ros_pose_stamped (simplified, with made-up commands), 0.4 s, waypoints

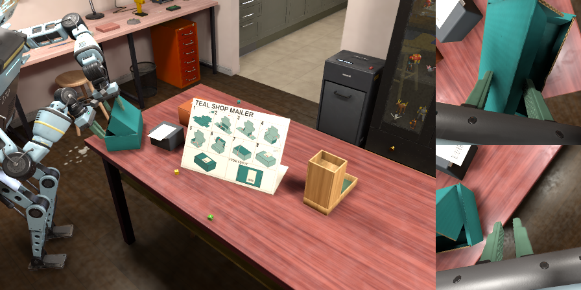R 509 -222 161, 47 -2 -88, -4 -100 1, 16. L 550 -15 156, 30 0 -95, -95 1 -30, 47. Base. Camera 869 -1564 1006, 7 81 -58, 99 -12 -3
right_pose: {position: {x: 0.5092, y: -0.2217, z: 0.1610}, orientation: {x: 0.969, y: -0.016, z: 0.245, w: 0.008}}
right_gripper: {position: 0.0161}
left_pose: {position: {x: 0.5502, y: -0.0146, z: 0.1557}, orientation: {x: -0.695, y: 0.703, z: -0.106, w: 0.108}}
left_gripper: {position: 0.0466}
base: {forward: 0.0000, left: 0.0000, turn_left: 0.000}

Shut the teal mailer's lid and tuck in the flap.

right_pose: {position: {x: 0.5092, y: -0.2217, z: 0.1609}, orientation: {x: 0.969, y: -0.017, z: 0.245, w: 0.008}}
left_pose: {position: {x: 0.5288, y: -0.0144, z: 0.1263}, orientation: {x: -0.688, y: 0.694, z: -0.150, w: 0.149}}
left_gripper: {position: 0.0459}
base: {forward: 0.0000, left: 0.0002, turn_left: 0.000}
